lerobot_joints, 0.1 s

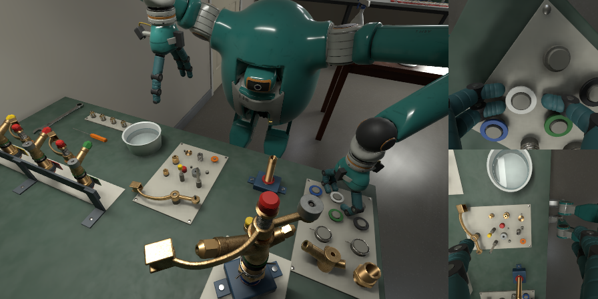R joints 147 73 -98 113 -57 88 64, 418 -163 248, -1 0 -100, -100 -1 1, 126, tips 0 -75 146, 12 74 147, -12 74 147. L joints 118 91 -113 120 -87 62 85, 421 329 6, 0 1 -100, 81 58 1, 41, tips 0 30 130, 12 -29 131, -12 -28 131. Torso joints 411. Base. Camera 881 174 537, -67 -27 -69, -39 92 2
{"right_j1.pos": 146.8, "right_j2.pos": 73.3, "right_j3.pos": -98.1, "right_j4.pos": 112.7, "right_j5.pos": -56.7, "right_j6.pos": 87.6, "right_j7.pos": 64.4, "right_grip.pos": 100, "right_thumb_x.pos": 0.0, "right_thumb_y.pos": -74.9, "right_thumb_z.pos": 145.6, "right_index_x.pos": 11.5, "right_index_y.pos": 73.6, "right_index_z.pos": 146.7, "right_middle_x.pos": -11.5, "right_middle_y.pos": 73.6, "right_middle_z.pos": 146.7, "left_j1.pos": 118.4, "left_j2.pos": 91.0, "left_j3.pos": -113.3, "left_j4.pos": 120.3, "left_j5.pos": -87.1, "left_j6.pos": 61.9, "left_j7.pos": 85.3, "left_grip.pos": 33, "left_thumb_x.pos": 0.0, "left_thumb_y.pos": 29.9, "left_thumb_z.pos": 129.9, "left_index_x.pos": 11.5, "left_index_y.pos": -28.7, "left_index_z.pos": 130.6, "left_middle_x.pos": -11.5, "left_middle_y.pos": -28.2, "left_middle_z.pos": 130.5, "t1.pos": 411.4, "forward.pos": 0.0, "left.pos": 0.0, "turn_left.pos": 0.0}

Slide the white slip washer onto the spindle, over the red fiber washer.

{"right_j1.pos": 146.8, "right_j2.pos": 73.3, "right_j3.pos": -98.1, "right_j4.pos": 112.7, "right_j5.pos": -56.7, "right_j6.pos": 87.6, "right_j7.pos": 64.4, "right_grip.pos": 100, "right_thumb_x.pos": 0.0, "right_thumb_y.pos": -74.9, "right_thumb_z.pos": 145.6, "right_index_x.pos": 11.5, "right_index_y.pos": 73.6, "right_index_z.pos": 146.8, "right_middle_x.pos": -11.5, "right_middle_y.pos": 73.6, "right_middle_z.pos": 146.8, "left_j1.pos": 118.4, "left_j2.pos": 91.1, "left_j3.pos": -113.3, "left_j4.pos": 120.4, "left_j5.pos": -87.2, "left_j6.pos": 61.9, "left_j7.pos": 85.4, "left_grip.pos": 28, "left_thumb_x.pos": 0.0, "left_thumb_y.pos": 23.9, "left_thumb_z.pos": 129.9, "left_index_x.pos": 11.5, "left_index_y.pos": -24.7, "left_index_z.pos": 130.6, "left_middle_x.pos": -11.5, "left_middle_y.pos": -24.2, "left_middle_z.pos": 130.5, "t1.pos": 411.4, "forward.pos": 0.0, "left.pos": 0.0, "turn_left.pos": 0.0}
